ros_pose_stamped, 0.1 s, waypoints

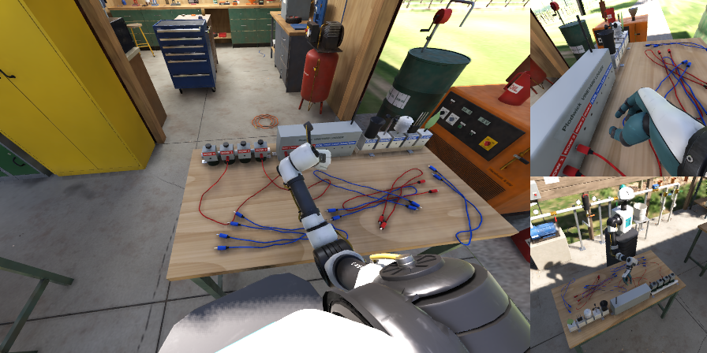R 527 -440 106, 68 -14 -72, -30 -95 -9, 10, tips 15 29 124, 15 64 125, 7 44 74, -10 40 66, -21 39 60. Base. Head -22 48. Camera 71 -33 635, 61 -25 -75, -37 -93 0
pose: {position: {x: 0.5271, y: -0.4397, z: 0.1065}, orientation: {x: 0.914, y: -0.156, z: 0.375, w: 0.014}}
gripper: {position: 0.0095}
thumb: {thumb_x: 0.0148, thumb_y: 0.0294, thumb_z: 0.1244}
index: {index_x: 0.0150, index_y: 0.0642, index_z: 0.1254}
middle: {middle_x: 0.0065, middle_y: 0.0437, middle_z: 0.0740}
ring: {ring_x: -0.0101, ring_y: 0.0402, ring_z: 0.0657}
little: {little_x: -0.0210, little_y: 0.0386, little_z: 0.0598}
base: {forward: 0.0000, left: 0.0000, turn_left: 0.000}
head: {pan: -0.383, tilt: 0.838}

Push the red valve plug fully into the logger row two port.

pose: {position: {x: 0.5224, y: -0.4278, z: 0.1029}, orientation: {x: 0.958, y: 0.013, z: 0.283, w: -0.048}}
thumb: {thumb_x: 0.0145, thumb_y: 0.0294, thumb_z: 0.1239}
index: {index_x: 0.0145, index_y: 0.0651, index_z: 0.1253}
middle: {middle_x: 0.0065, middle_y: 0.0440, middle_z: 0.0742}
ring: {ring_x: -0.0102, ring_y: 0.0401, ring_z: 0.0658}
little: {little_x: -0.0209, little_y: 0.0391, little_z: 0.0593}
base: {forward: -0.0002, left: 0.0003, turn_left: 0.000}
head: {pan: -0.378, tilt: 0.837}
